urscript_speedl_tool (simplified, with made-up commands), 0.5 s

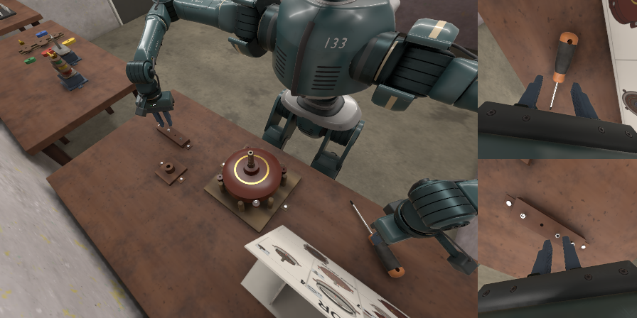R -315 564 567, 0 100 0, -100 0 -9, 20. L 304 547 142, 11 99 5, -96 12 -25, 50. Base. Camera 623, -7 82 57, 100 8 0

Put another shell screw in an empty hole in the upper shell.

right: speedl(in_tool([0.000, 0.002, 0.025, 0.00, 0.00, 0.00]), a=5)
right: rq_move(210)
left: speedl(in_tool([0.000, 0.000, 0.000, 0.00, 0.00, 0.00]), a=5)
left: rq_move(139)
set_base([0.000, 0.000, 0.000])
